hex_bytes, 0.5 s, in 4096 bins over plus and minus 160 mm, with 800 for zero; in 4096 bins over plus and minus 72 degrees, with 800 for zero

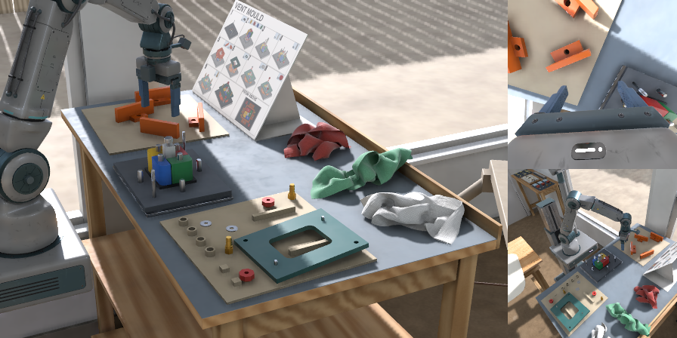R -234 714 1870, 0 100 -1, 77 0 -64, 96. Base. Camera 1674, 0 43 90, 100 0 0

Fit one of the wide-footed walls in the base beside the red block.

AC05AA99A8057FC68020D800800800
